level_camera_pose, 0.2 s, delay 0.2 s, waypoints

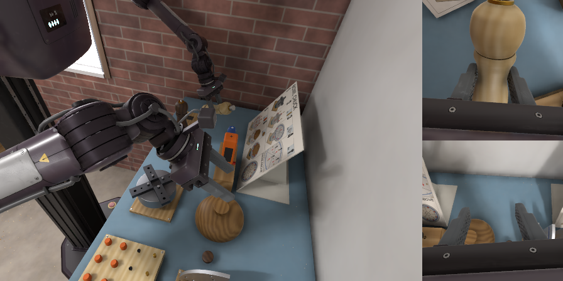R 60 362 276, 74 67 -4, -6 0 -100, 60. L 70 571 837, 38 91 -16, -64 14 -76, 41. Base. Camera 680, 5 67 74, 100 -8 0
R515590319574567496494500400060 L517643459538591484436514424041 B500500500

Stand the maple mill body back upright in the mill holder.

R515591319574567496494500400060 L510640462556579474449508414001 B500500499
